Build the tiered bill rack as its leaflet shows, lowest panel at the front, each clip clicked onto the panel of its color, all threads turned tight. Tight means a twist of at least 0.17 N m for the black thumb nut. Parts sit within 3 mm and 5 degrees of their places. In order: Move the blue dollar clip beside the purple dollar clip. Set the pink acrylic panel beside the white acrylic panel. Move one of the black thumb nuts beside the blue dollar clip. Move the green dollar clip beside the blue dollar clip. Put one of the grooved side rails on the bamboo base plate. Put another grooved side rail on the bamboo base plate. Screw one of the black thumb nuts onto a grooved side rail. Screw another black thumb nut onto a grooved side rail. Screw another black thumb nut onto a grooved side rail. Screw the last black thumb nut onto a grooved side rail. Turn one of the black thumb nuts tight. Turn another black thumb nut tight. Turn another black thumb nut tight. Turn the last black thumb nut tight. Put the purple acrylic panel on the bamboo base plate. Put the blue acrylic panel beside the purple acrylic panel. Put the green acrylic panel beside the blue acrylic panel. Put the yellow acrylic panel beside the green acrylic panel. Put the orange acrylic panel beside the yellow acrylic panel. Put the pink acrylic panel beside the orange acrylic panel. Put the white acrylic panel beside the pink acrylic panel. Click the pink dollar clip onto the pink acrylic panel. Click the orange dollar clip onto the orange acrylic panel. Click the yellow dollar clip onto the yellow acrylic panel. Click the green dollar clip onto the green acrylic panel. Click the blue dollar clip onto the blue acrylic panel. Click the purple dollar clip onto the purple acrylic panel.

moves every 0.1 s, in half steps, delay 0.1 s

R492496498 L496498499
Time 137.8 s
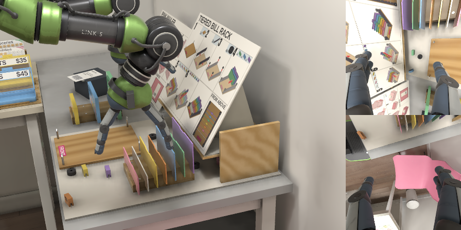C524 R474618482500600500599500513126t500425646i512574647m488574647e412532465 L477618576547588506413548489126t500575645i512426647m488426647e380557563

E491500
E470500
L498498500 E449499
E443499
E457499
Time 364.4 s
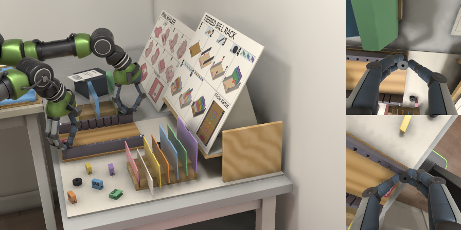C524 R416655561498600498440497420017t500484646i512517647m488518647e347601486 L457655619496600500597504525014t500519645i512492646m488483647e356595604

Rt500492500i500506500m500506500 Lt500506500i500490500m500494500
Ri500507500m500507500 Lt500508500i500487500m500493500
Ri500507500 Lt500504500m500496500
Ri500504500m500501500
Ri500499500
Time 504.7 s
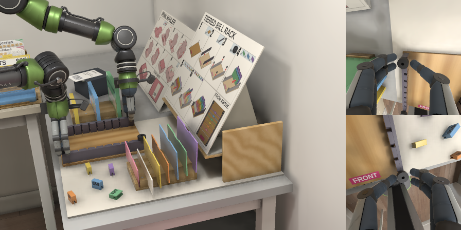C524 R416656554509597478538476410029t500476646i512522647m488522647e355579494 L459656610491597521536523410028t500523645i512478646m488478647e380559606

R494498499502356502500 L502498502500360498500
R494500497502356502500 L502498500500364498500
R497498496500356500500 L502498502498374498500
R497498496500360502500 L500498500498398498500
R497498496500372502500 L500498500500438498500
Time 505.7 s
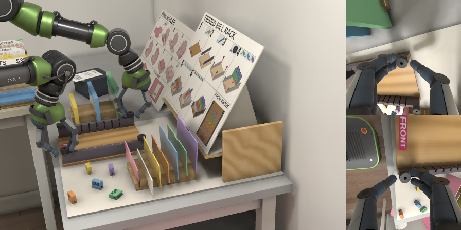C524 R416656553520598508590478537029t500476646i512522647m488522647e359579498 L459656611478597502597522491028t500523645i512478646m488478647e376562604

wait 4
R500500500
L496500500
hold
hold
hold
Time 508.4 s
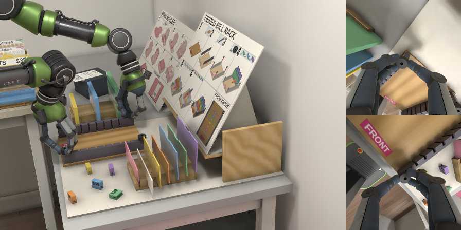C524 R416656554520597489588477458013t500486644i512516646m488516646e357579496 L458657610486597518560523423013t500515644i512485646m488486646e379560605

R500498502500644498500 L494496497498642500500
R500498502500644498500 L494494497498632500500
R500498500502642498500 L494494499500618500500
R500498498502634498500 L496494501500582500500
R500498498500620498500
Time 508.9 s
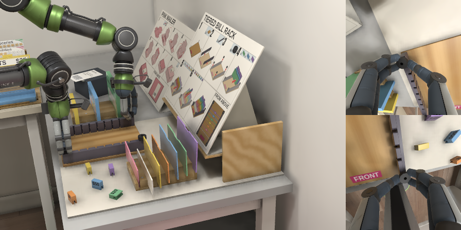C524 R417656555500597477503477403013t500486644i512516646m488516646e354579494 L458657610507598521469522408013t500515644i512485646m488486646e385555606

R498498498500584498500
hold
hold
R497498496498502500500
hold
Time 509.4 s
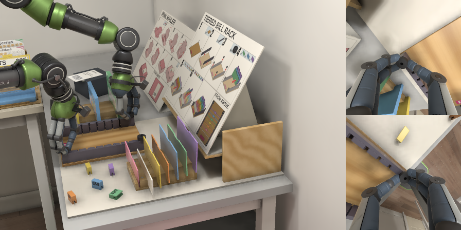C524 R417656555490598480458478412013t500486644i512515646m488516646e353579493 L458657610509598520459522412013t500515644i512485646m488486646e386554606

hold
Lt500479490i500518492
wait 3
Rt500521490i500481492m500481492 Lt500480491i500516493m500517492
Rt500510496i500491497m500491497 Lt500491496i500508497m500508497
Rt500499500i500501500m500501500 Lt500501500i500499500m500499500
Rt500498500i500502500m500502500 L498496500t500502500i500498500m500498500
R498498498t500498500i500503500m500503500 Lt500502500i500497500m500497500
Rt500498500i500504500m500504500 L498496500500502498500t500502500i500496500m500496500
Rt500496500i500505500m500505500
Rt500495500 L496498500t500501500
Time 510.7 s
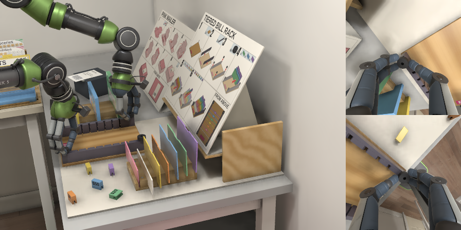C524 R417656555490597479459477412020t500481645i512518646m488518647e353579493 L458656610509598520459522412020t500519644i512482646m488483646e386554606

Rt500495500
Rt500497500 Lm500499500
L496498500500498500500t500501500i500499500m500497500
R496498500500474500500 L498498500500474500500t500502500i500498500
R494498499500438500500 L500498500500440500500t500503501i500498501m500497500
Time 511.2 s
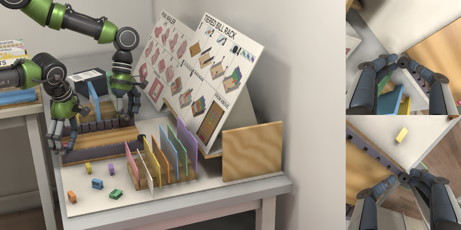C524 R417656555490597479459477412029t500476645i512522647m488522647e353579493 L458656610510598520459522412024t500521644i512479646m488480646e385554606

R494500499500400500500 L502498498500402500500
R494500499500376500500 L502498498500378500500
R494498501500364500500 L502498500500366500500
R494498499502358502500 L502498500500362500500
R494498499502356502500 L502498502500360500500
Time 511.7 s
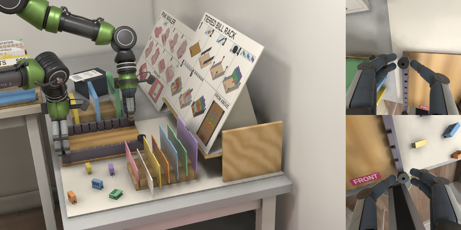C524 R417656554506597477526476406029t500476645i512522647m488522647e355579494 L459656610494597522525523406029t500523645i512477647m488478646e381558606

R494500497502356502500 L500498502500360500500
R496498498500356502500 L502498502500368498500
R497500496500356502500 L500498500500380498500
R497500496500364502500 L500498500500414498500
R497500496500378502500 L500498498500454498500
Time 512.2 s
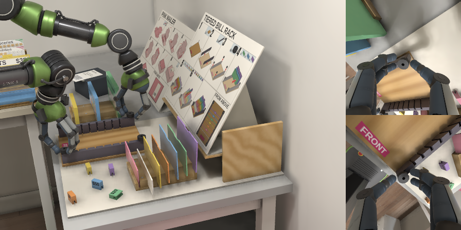C524 R416656554523597497597477490029t500476645i512522647m488522647e358579497 L459656611477597505595523479029t500523645i512477647m488478646e376562604

R498498498500414500500 L498498498500484498500
R498498498500454500500
hold
R498498500500496500500 L496498500500500500500
hold
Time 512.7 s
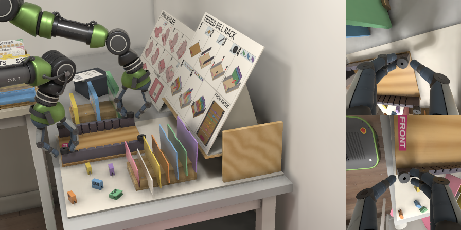C524 R416656554521597508590478537029t500476645i512522647m488522647e359579498 L459656611478598502597522491029t500523645i512477647m488478646e375562604

hold
Rt500501500i500498500m500498500 Lt500499500i500502500m500501500
Rt500504500i500495500m500495500 Lt500496500i500506500m500504500
hold
Rt500504500i500495500m500495500 Lt500496500i500506500m500504500
Rt500504500i500495500m500495500 Lt500495500i500506500m500505500
Rt500504500i500495500m500495500 Lt500501500i500506500
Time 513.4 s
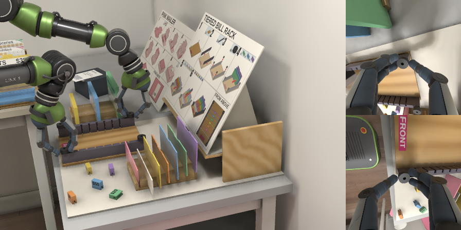C524 R416656554521597508590478537020t500480645i512517647m488518647e359579498 L459656611478597502597522491020t500520645i512483647m488482646e375562604

Rt500504501i500495500m500499500 L498498500t500501500i500501499m500505500
Rt500505498i500495498m500495498 Lt500493498i500506498m500504499
Rt500515494i500488495m500487495 Lt500482493i500513495m500510496
Rt500523488i500481491m500480491 Lt500473487i500520491m500517492
Rt500523488i500480491m500480491 Lt500474487i500521491m500519492
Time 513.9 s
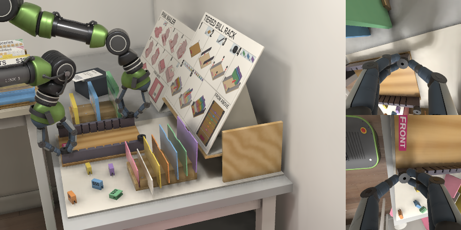C524 R416656554521598508590478537014t500484645i512515646m488515646e359579498 L459656611478597502597522491015t500517645i512485647m488484646e375562604

R498498500500526500500t500524488i500479491m500479491 L496498498500526500500m500519492
R498498502500562500500t500523489 L497498496500560500500i500521491
R500498504500600498500 L495498495500598500500m500520491
R499498506500624498500 L495498495500622500500t500476489
R499498506500638498500 L493498495500634500500
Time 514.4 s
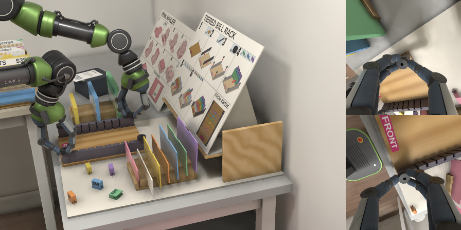C524 R416656554523597499597477499013t500484644i512514646m488514646e358579497 L459656611480597511586523455014t500517644i512486647m488485646e376562605

R501498506500642500500 L493496495500640500500
R502498504500644500500 L493496495498640500500
R502498502502644500500 L494496497498640500500
R502498502502644498500 L494496499498632500500
R502498500500644498500 L494496499500620500500
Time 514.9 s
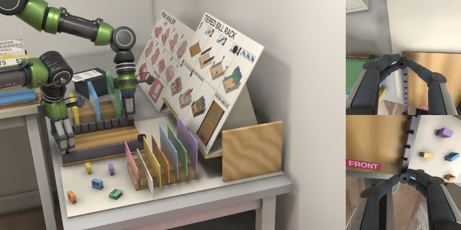C524 R417656554510597479545477414013t500484644i512514646m488514646e356579495 L458657610499597522504522403014t500516644i512486647m488485646e381558606

R502498500500634498500 L496496500500586500500
R500498498500622498500 L498496500500548500500
R500498500500588498500
R498498500500548498500
hold
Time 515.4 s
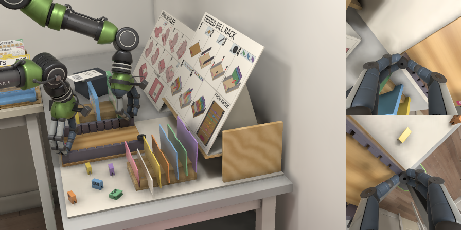C524 R417656555491597479462477411013t500485644i512514646m488514646e354579493 L458657610510598519458522412013t500516644i512486647m488485646e385554606

hold
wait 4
R496496498
hold
hold
hold
